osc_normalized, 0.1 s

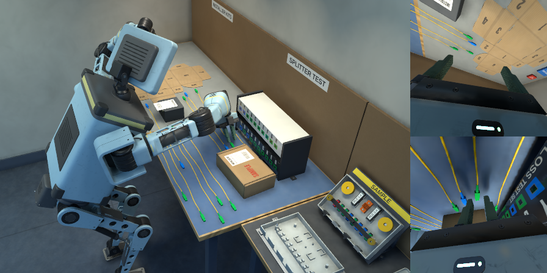R 624 -98 36, 8 -49 -87, 99 15 1, 25. L 445 423 275, 37 11 -92, -29 96 0, 110. Base. Camera -71 -1368 1149, 32 73 -61, 92 -40 0

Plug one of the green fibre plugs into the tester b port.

[0.000, -0.002, -0.040, 0.000, 0.000, 0.000, 0.55, 0.000, 0.000, 0.000, 0.000, 0.000, 0.000, -1.00, 0.000, 0.000, 0.000]
